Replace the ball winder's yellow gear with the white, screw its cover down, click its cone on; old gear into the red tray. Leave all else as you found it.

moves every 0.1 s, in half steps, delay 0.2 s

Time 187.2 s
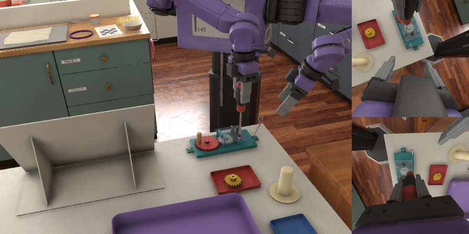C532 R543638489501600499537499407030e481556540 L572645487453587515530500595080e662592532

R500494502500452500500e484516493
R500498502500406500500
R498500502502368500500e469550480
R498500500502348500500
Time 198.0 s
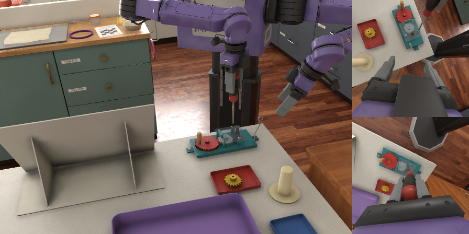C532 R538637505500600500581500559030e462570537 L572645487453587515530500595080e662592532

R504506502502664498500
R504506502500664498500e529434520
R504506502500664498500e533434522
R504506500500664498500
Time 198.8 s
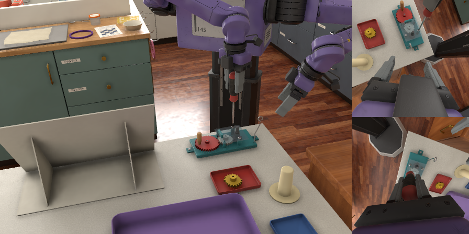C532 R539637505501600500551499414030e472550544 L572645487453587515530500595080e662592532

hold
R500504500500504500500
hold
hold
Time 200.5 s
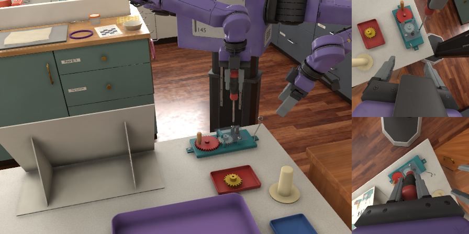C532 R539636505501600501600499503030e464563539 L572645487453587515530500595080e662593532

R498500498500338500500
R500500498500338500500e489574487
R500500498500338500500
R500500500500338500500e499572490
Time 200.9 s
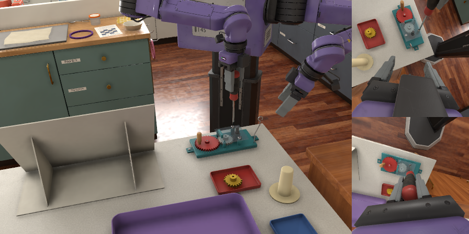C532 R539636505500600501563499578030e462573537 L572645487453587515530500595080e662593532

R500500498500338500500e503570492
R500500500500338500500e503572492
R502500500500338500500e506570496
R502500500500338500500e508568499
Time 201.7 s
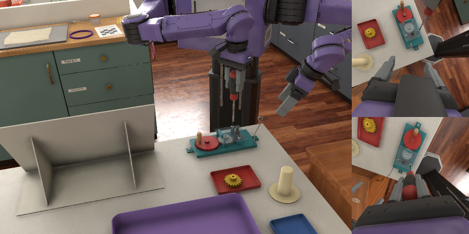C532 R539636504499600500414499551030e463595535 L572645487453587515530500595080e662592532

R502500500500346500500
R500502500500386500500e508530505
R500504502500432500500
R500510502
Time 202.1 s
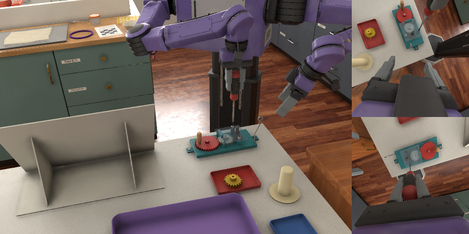C532 R539636504499600499404499473030e465604536 L572645487453587515530500595080e662592532

R500516502
hold
hold
R500508500
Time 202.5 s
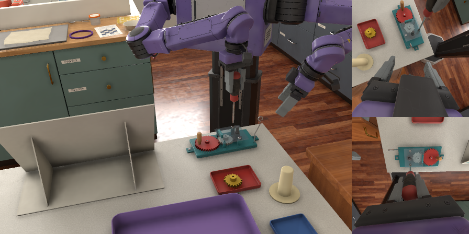C532 R539637504499600499408499461030e465605536 L572645487453587515530500595080e662592532

hold
hold
R498508500500548500500
R498508502500596500500e484468497
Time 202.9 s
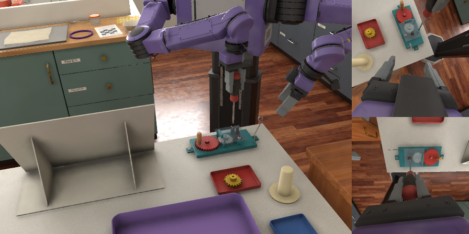C532 R539637504499600499408499461030e465605536 L572645487453587515530500595080e662592532

R498508502500638500500e486450493
R498508500500656500500e488444493
R498508500502662500500e486434495
R498508500502664500500e488436497
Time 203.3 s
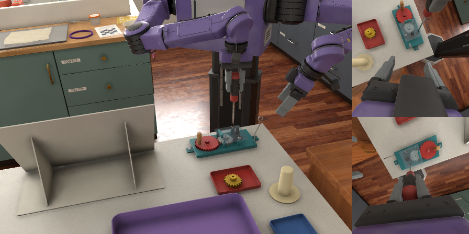C532 R539637504499600498401499515030e463598536 L572645487453587515530500595080e662592532

R498508502502666500500e490434497
R498508502502666500500e496432500
R498508502502666500500e498430502
R498508502502664500500e500430504
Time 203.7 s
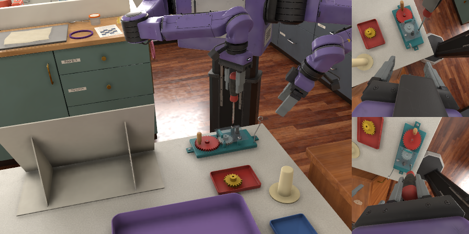C532 R539637504499600499447500585030e461588535 L572645487453587515530500595080e662592532

R498508504502664500500e500436506
R498508504502664498500e506436506
R500508504502666498500e507436509
R500508504504666498500e511432511
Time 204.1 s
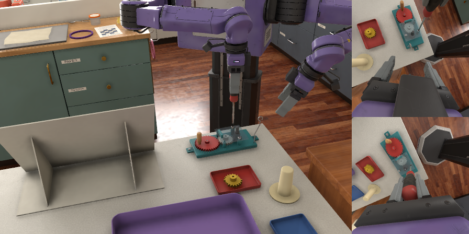C532 R539637504499600499529501596030e461578536 L572645487453587515530500595080e662593532

R502508504504666498500e515436511
R502508504502666498500e519434513
R504508504502666498500e521436515
R504508504502666498500e527434518
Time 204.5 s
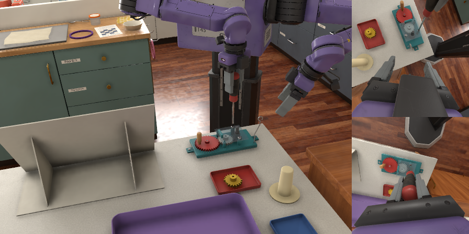C532 R538637505500600500591500541030e463567538 L572645487453587515530500595080e662592532

R504508502502664496500e531434520
R504508502500664496500e534432524
R504508500500664498500e540434527
R502508500500658498500e544438527
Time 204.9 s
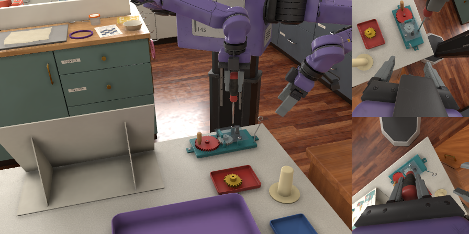C532 R539637505501600500591499458030e467556541 L572645487453587515530500595080e662592532

R502508500500618498500e535456520
R500508500500572498500
hold
R500508500
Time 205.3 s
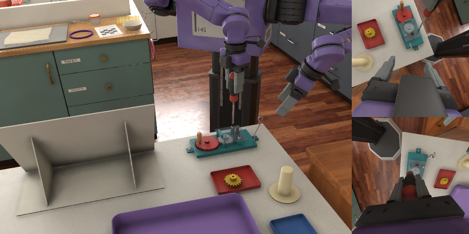C532 R539637505501600499544499410030e473548545 L572645487453587515530500595080e662592532

hold
hold
R500498500
R500492500
R500490500
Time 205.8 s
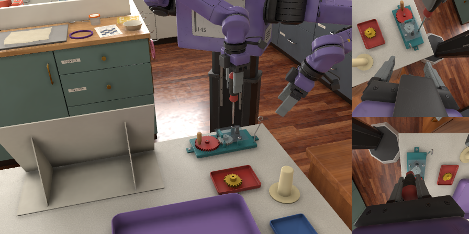C532 R539637505501600499539499408030e473548545 L572645487453587515530500595080e662592532

R500490500500494500500
R500492502500454500500e485518491
R500496502500406500500e469540480
R498498500500366500500
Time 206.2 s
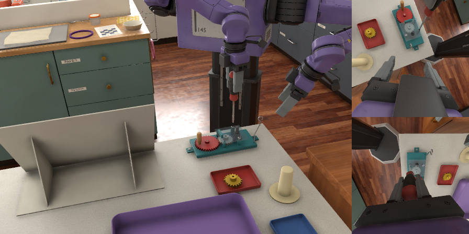C532 R539636505501600499543499410030e473547545 L572645487453587515530500595080e662592532

R496500498500348500500e458568471
R496502498500340500500
R498500500500340500500e466576474
R498500500500338502500
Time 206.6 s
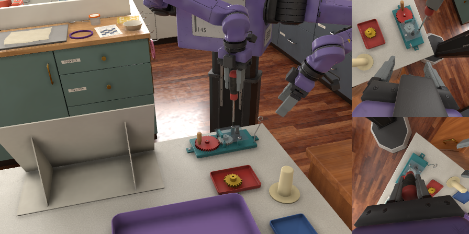C532 R539636505502600500592499462030e466556541 L572645487453587515530500595080e662593532

R498500500500338500500e477576478
R498502500500338500500e483574481
R500502500500338500500e487574483
R500500498500338500500e493570485
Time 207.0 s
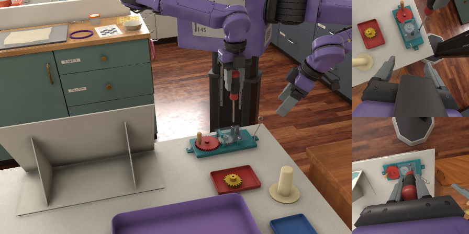C532 R539636505501600501589499545030e462568538 L572645487453587515530500595080e662593532

R500500498500338500500e497568488
R500500498500338500500e499570490
R500500498500338500500e501570492
R500500498500338500500e502570494
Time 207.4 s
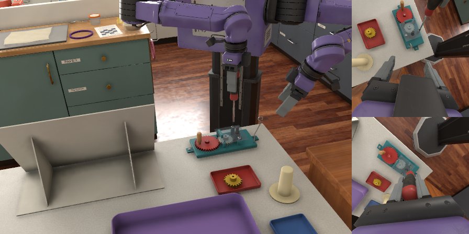C532 R539636505500600502525498597030e461578536 L572645487453587515530500595080e662592532

R500500500500338500500e504568496
R500500500500338500500e506568498
R502500500498338500500e508568501
R502500500498338500500e512572503
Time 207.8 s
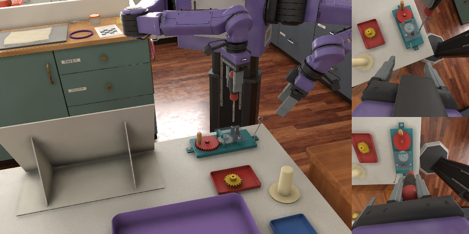C532 R539636504499600501443499582030e462589535 L572645487453587515530500595080e662593532

R502500500500338500500
R502500500500338500500e518572507
R502500500500344500500
R502502502500384500500
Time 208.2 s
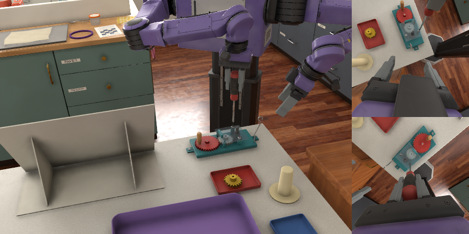C532 R539636504499600500401499511030e464599536 L572645487453587515530500595080e662593532

R500504502
R500510502
R500514500
R500514500
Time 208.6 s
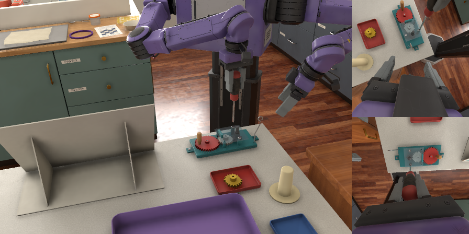C532 R539637505499600499407499462030e465605536 L572645487453587515530500595080e662592532

R500514500500508500500
R498514500500548500500e494500502
R498514498500594498500e488478497
R498514498500634498500e484462495
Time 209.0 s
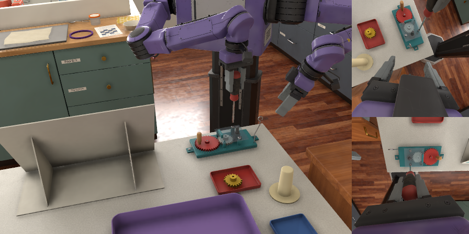C532 R539637505499600498406498465030e465605536 L572645487453587515530500595080e662592532

R498514498500654500500e482450495
R498514498502662500500e484442495
R498514500502664500500e484438497
R496514500502666500500e488434497
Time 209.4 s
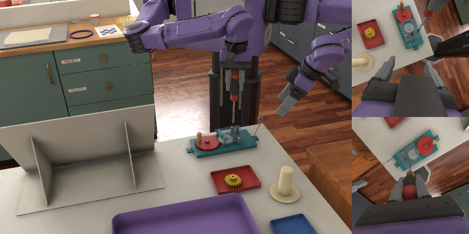C532 R539637505499600499406500535030e463598535 L572645487453587515530500595080e662592532

R496514502502666500500e488440499
R496514502502666500500e492438501
R496514502504666500500e498438502
R498514502504666500500e500434504
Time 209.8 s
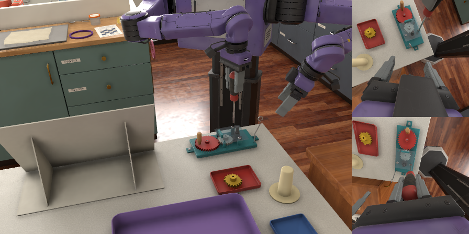C532 R539637504500600499466501594030e461588535 L572645487453587515530500595080e662592532

R498514504504666500500e506434504
R500514504504666500500e508436507
R500514504504666498500e509434509
R500514504504666498500e509438511
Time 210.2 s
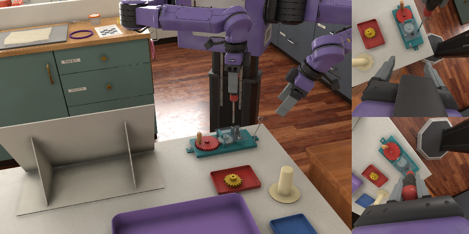C532 R539637504500600499549501587030e461577536 L572645487453587515530500595080e662592532

R502514504504666496500e513440511
R502514504504666496500e519438513
R504514504504666496500e523436516
R504514502502664496500e527436518
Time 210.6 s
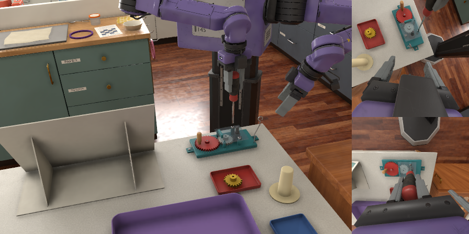C532 R538637505500600499598500520030e463566538 L572645487453587515530500595080e662592532

R504514502502664496500e533436520
R502514500502666496500e537436522
R502514500502658496500e541440523
R502514500502618498500e533458516
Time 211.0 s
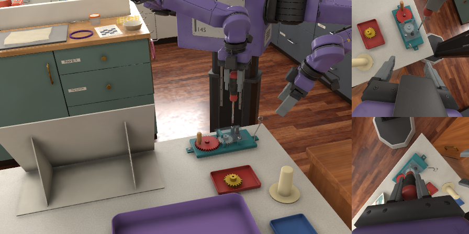C532 R539637505501600499580499440030e468556541 L572645487453587515530500595080e662593532

R500514500502572498500
R500514500
hold
hold
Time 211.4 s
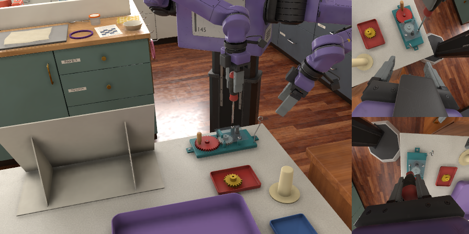C532 R539637505501600499541498409030e472550544 L572645487453587515530500595080e662592532

hold
R500504500
R500496500
hold
R500494500502494500500
